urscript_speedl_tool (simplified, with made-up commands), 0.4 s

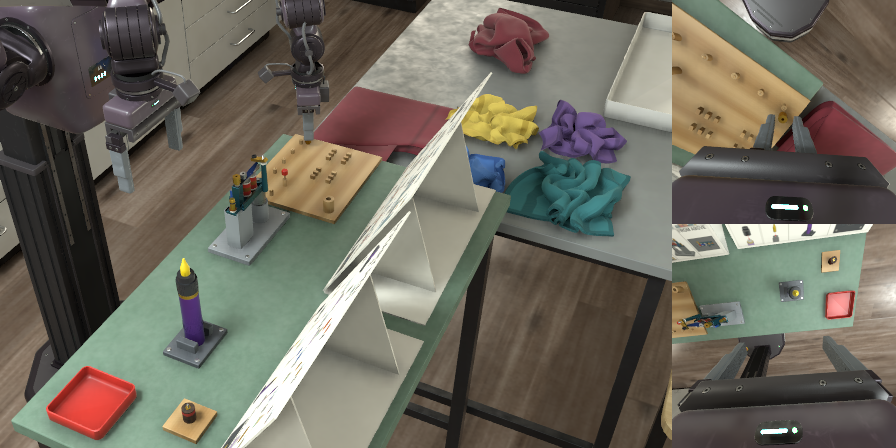R -269 719 1020, 0 100 0, -44 0 -90, 110. L -56 1004 1545, 0 100 0, -8 0 100, 25. Base. Camera 1047, 0 63 77, 100 0 0

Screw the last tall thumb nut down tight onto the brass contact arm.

right: speedl(in_tool([0.000, 0.000, 0.000, 0.00, 0.00, 0.00]), a=5)
right: rq_move(0)
left: speedl(in_tool([0.000, -0.002, 0.022, 0.00, 0.00, 0.00]), a=5)
left: rq_move(196)
set_base([0.000, 0.000, 0.000])
